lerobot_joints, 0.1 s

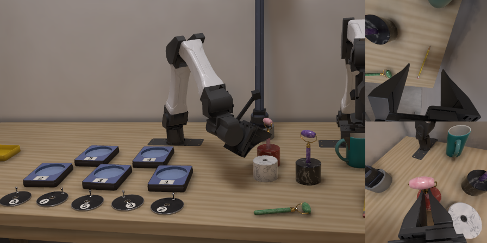R joints 36 25 105 53 35 87, 243 40 101, -51 65 -57, 78 62 1, 11. L joints 1 25 73 82 92 -1, 399 299 128, 1 3 -100, 4 100 3, 75. Camera 1568 129 586, -92 -24 -31, -23 97 -8
{"right_j1.pos": 36.5, "right_j2.pos": 24.5, "right_j3.pos": 104.9, "right_j4.pos": 52.6, "right_j5.pos": 34.8, "right_j6.pos": 86.7, "right_grip.pos": 14, "left_j1.pos": 1.2, "left_j2.pos": 24.5, "left_j3.pos": 73.0, "left_j4.pos": 81.8, "left_j5.pos": 91.6, "left_j6.pos": -1.1, "left_grip.pos": 100}

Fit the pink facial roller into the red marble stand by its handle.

{"right_j1.pos": 36.5, "right_j2.pos": 24.6, "right_j3.pos": 105.0, "right_j4.pos": 52.5, "right_j5.pos": 34.7, "right_j6.pos": 86.7, "right_grip.pos": 32, "left_j1.pos": 1.2, "left_j2.pos": 24.5, "left_j3.pos": 73.0, "left_j4.pos": 81.8, "left_j5.pos": 91.6, "left_j6.pos": -1.1, "left_grip.pos": 100}
